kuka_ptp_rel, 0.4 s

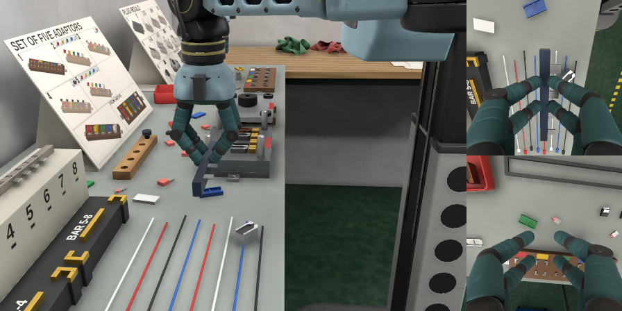R joints 78 76 -79 66 88 -88 72, 454 -581 130, -1 1 -100, 11 -99 -1, 24, tips 19 -20 131, 19 20 132, -19 20 131, -19 -20 131. L joints 79 91 -84 128 87 -86 37, 355 348 136, 0 0 -100, -100 1 0, 5, tips 19 11 130, 19 -10 130, -19 -10 130, -19 11 130. Torso joints 740. Base. Camera 250 968 392, 10 -92 -39, -99 -10 -2

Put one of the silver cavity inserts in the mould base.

R: PTP_REL {A1 -2.20, A2 2.13, A3 2.09, A4 -4.14, A5 0.37, A6 0.24, A7 32.64}
R: GRIP(23.3)
L: PTP_REL {A1 0.00, A2 -0.05, A3 -0.01, A4 -0.06, A5 0.00, A6 -0.01, A7 -0.01}
L: GRIP(0.0)
